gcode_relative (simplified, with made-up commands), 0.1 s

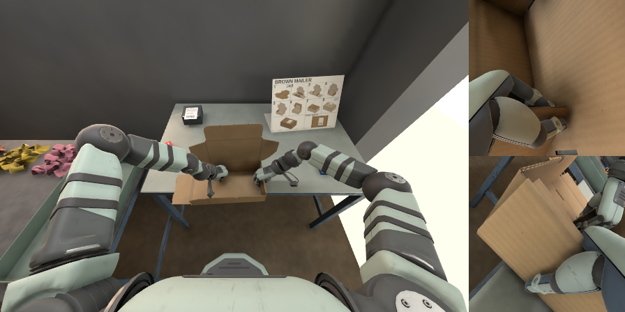R 474 -124 807, -1 5 -100, -6 100 5, 9, tips 11 27 107, 18 52 107, 1 45 100, -11 44 99. L 508 74 796, 17 22 -96, -55 83 10, 0, tips 14 -31 104, 16 -40 104, 2 -39 104, -9 -38 100. Base. Head 0 52. Camera 128 0 1465, 61 0 -79, 0 -100 0

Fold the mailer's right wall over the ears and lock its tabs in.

T1 G91 G1 X0.3 Y-1.1 Z-1.0 A0.0 B0.0 C0.0 S0.0
T1 M100 (thumb) -1.0 0.2 0.0
